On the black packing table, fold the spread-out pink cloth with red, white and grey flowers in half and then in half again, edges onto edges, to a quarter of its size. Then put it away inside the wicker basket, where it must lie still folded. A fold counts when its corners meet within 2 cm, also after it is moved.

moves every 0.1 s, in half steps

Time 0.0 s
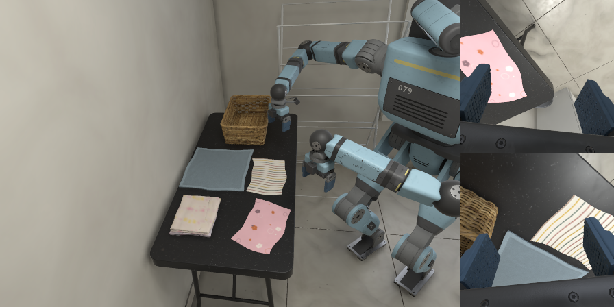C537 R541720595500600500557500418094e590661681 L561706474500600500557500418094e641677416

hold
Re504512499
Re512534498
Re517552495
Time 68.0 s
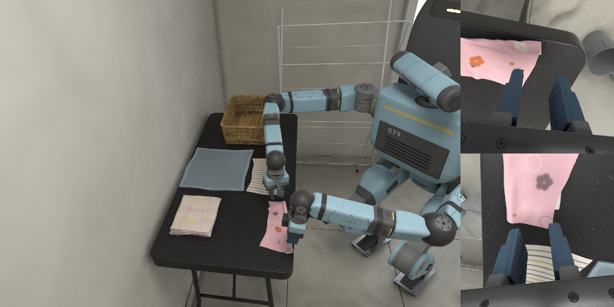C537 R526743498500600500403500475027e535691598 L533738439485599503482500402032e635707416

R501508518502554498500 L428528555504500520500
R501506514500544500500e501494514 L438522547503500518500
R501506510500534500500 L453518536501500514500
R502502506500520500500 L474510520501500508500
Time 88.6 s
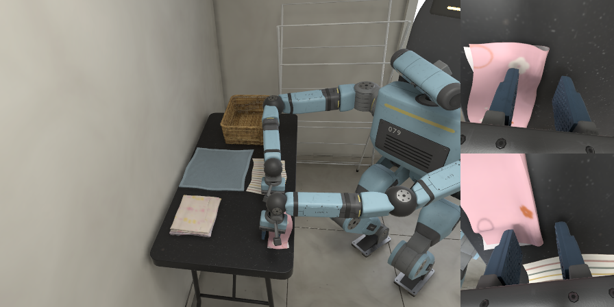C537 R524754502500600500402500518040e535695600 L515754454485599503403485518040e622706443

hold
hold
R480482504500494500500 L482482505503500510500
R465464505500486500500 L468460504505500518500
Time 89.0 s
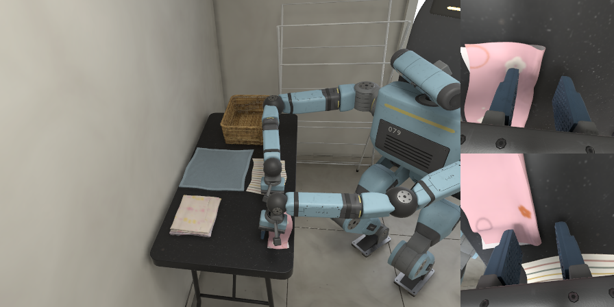C537 R522753502500600500401500516040e535694600 L513752454481598504404480518040e622706443

R482456499500470500500e498474496 L489440485501500510500e504472474
R505456488500452500497 L519434463498500498500e510468451
R518470479500446500500 L539440439499500490500
R520486475500448500500 L548448429499500486500
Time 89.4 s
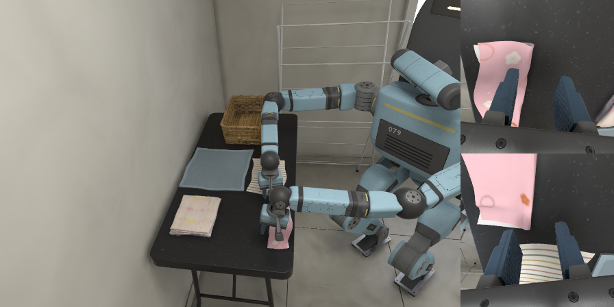C537 R521744500500600500401500484036e535689599 L515739447480598504404479518040e624700434

R522496472500448500500 L552456424497500486500
R524498472500446500500 L554456422497500486500
R531498466500444500500 L552456424497500486500
R537496459500440500496 L548460429499500486500
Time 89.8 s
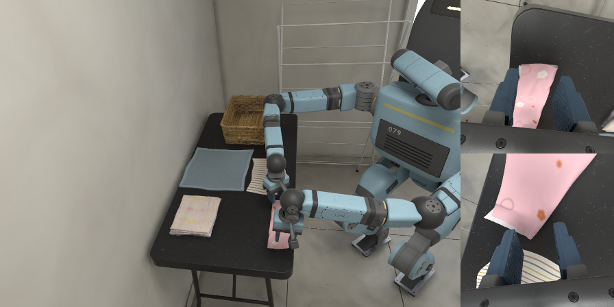C537 R527743493500600500416500445037e535690593 L527729430490599501402490518040e630696421

R542496453500438500500 L541468441499500488500e521480464
R546496447500436500500 L534474452499500490500e520478469
R550496444500438498500 L527478462499500492500
R550496444500440500497 L521480467498500494500
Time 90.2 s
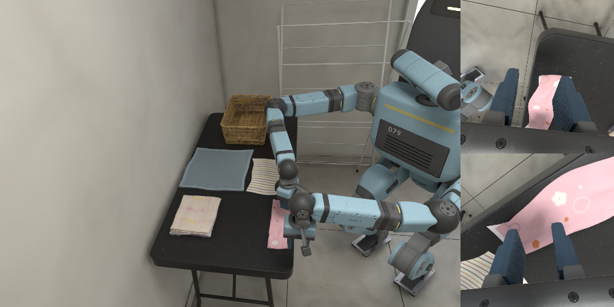C537 R537742482500600500452500412033e535690582 L535722419497600501402497518040e635692414

R544498451500446500500 L518484473498500494500
R535498461500458500500e505490458 L515488481
R520498477500476500500e504492474 L509494489e505502492
R507498492 Le500498498
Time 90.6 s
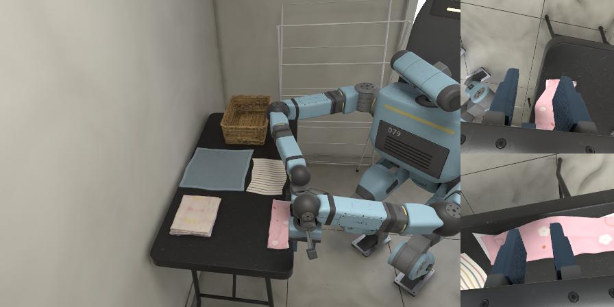C537 R544742473500600500481500402030e536689573 L538720414500600500402500518040e636691411

hold
hold
hold
hold
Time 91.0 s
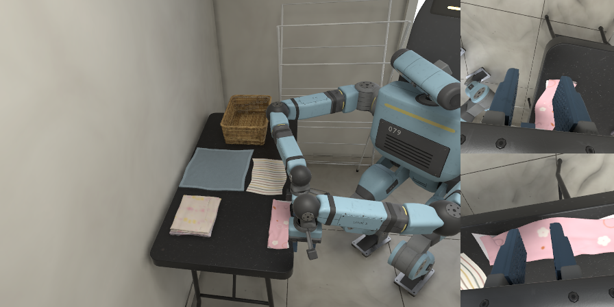C537 R545742473500600500482500402030e536689572 L538720414500600500402500518040e636691411

R488506531
R477514562498500500500
R470522580
R469526584498500500500 L500500500
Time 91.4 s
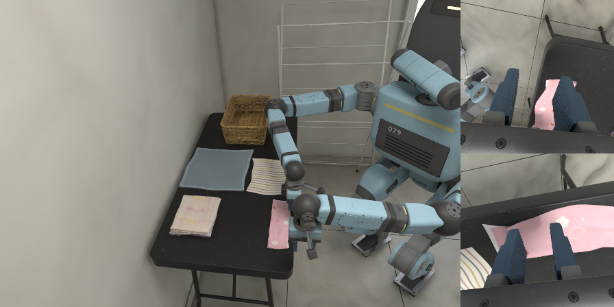C537 R540745484500600499482499402030e535690584 L538720414500600500402500518040e637691411

R472534576498500500500
R475542562498500500500
R481540543
R486532527
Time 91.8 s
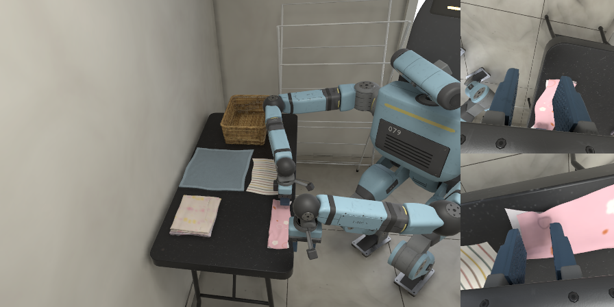C537 R535753498500600498482498402030e535694599 L538720414500600500402500518040e637691411

R493516513
R500506504
hold
R500500500
R500502500500500500503
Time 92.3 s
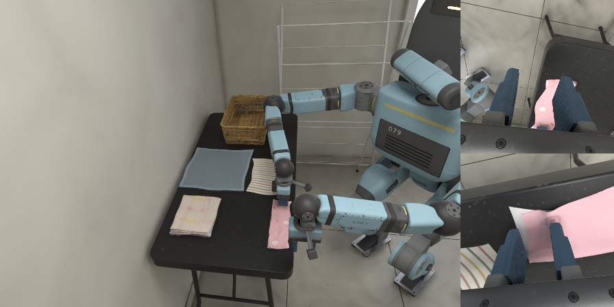C537 R534755500500600498482498402030e535695600 L538720414500600500402500518040e636691411

R500510498
R500518496500500500504
R498520496
R498516498
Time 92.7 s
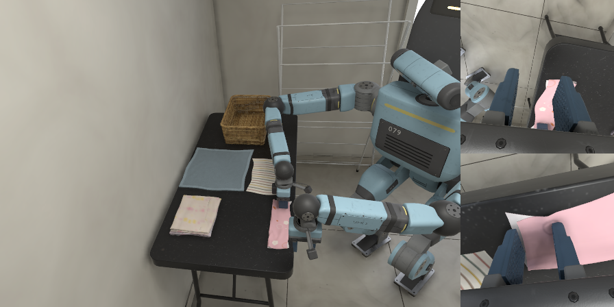C537 R534759500500600498482498402034e535696599 L538720414500600500402500518040e637691411

hold
R500506500
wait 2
R498504496500500500491
R499504492500500500490
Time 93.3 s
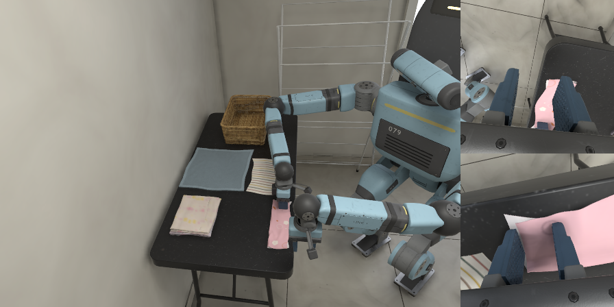C537 R534759499500600498482498402034e535696599 L538720414500600500402500518040e637691411

R499504492498500500490
R499504492498500500490
R499504492500500500490
R499504492500500500490
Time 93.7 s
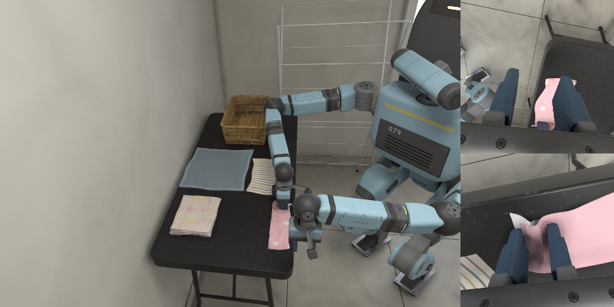C537 R534759497499600498482498402016e535697597 L538720414500600500402500518040e636691411

R499504492500500500492
R499504492500500500493
hold
R500504498
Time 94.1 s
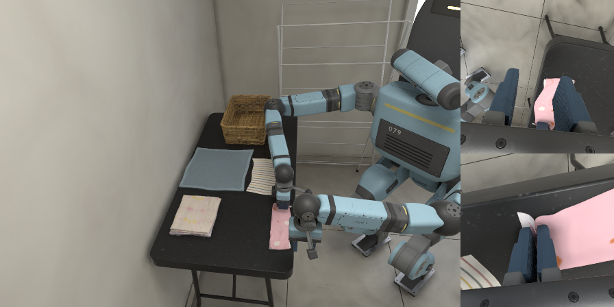C537 R533759496499600498482498402005e535697596 L538720414500600500402500518040e636691411

hold
R500502498
R498492496
R498480496502500498495
R498468494504500498500
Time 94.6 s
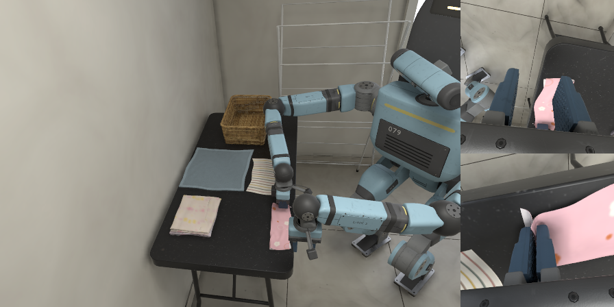C537 R533757495500600498482498402004e535696595 L538720414500600500402500518040e636691411

R498466494
R500478496502500500500
hold
hold
hold
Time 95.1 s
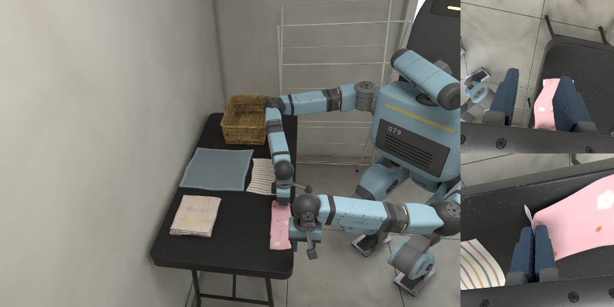C537 R533752494500600500482500402003e535694594 L538720414500600500402500518040e636691411

hold
hold
R495484482
R493466465500498500500e499482464
R491460455500496500500e499474456
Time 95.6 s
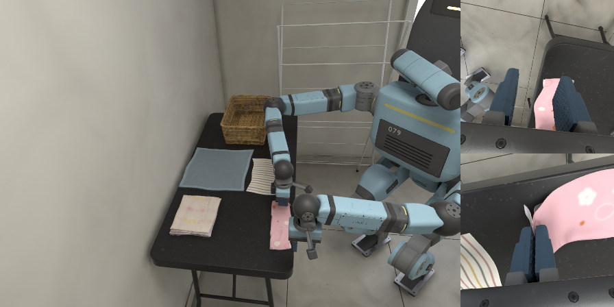C537 R532748489500600500483500401003e535692590 L538720414500600500402500518040e636691411

R490462451e501480456
R490464447500498500500
R490472443
R489486439500496502500
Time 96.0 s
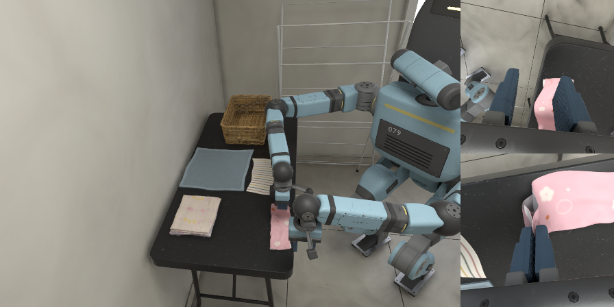C537 R530741477500600500485500401003e535688578 L538720414500600500402500518040e636691411

R489500437
R491514439500498500500
R493524441498498500500
R494534447498496500500
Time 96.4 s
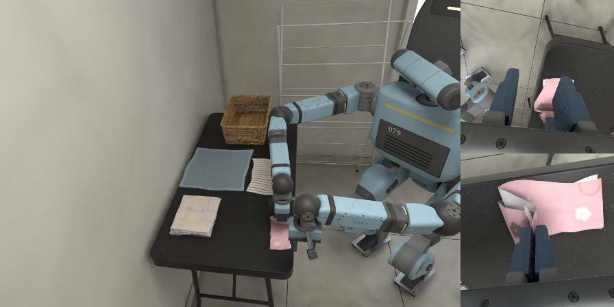C537 R528744464500600500487500401003e538690564 L538720414500600500402500518040e636691411

R495542456
R497542464500498500500
R498534474500498502500
R499520486500498502500
